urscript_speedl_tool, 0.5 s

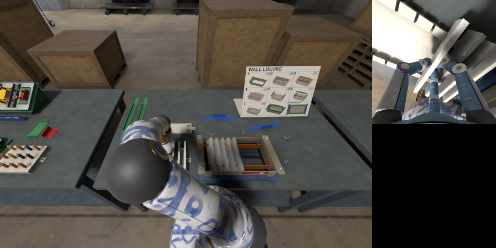R -99 656 355, -2 100 0, 100 2 0, 10, tips 0 -15 147, 9 6 147, -12 7 147. Base. Head 0 49. Camera 1546, 0 75 66, 100 0 0

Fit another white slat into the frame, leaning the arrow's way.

speedl(in_tool([0.001, 0.000, -0.010, 0.31, 0.00, 0.00]), a=5)
rq_move(255)
set_thumb([0.000, 0.005, -0.002])
set_index([-0.007, -0.005, -0.002])
set_middle([0.011, -0.007, -0.002])
set_base([0.000, 0.000, 0.000])
set_head([0.00, 0.00])
